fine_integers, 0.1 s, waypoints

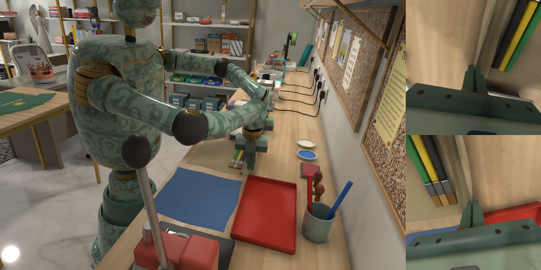R 540 -68 882, 6 -1 -100, 99 -11 7, 2. L 567 120 882, 6 -1 -100, -99 12 -6, 2. Base. Camera 523 -892 1393, -18 88 -44, 98 21 2
54048,-6848,88156,22985,20636,615,203,56675,12042,88237,-20613,23195,-744,211,0,0,0

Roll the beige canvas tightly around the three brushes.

48744,-5917,90156,21943,19687,2331,0,51371,12973,90237,-19721,22193,-2737,0,27,7,0
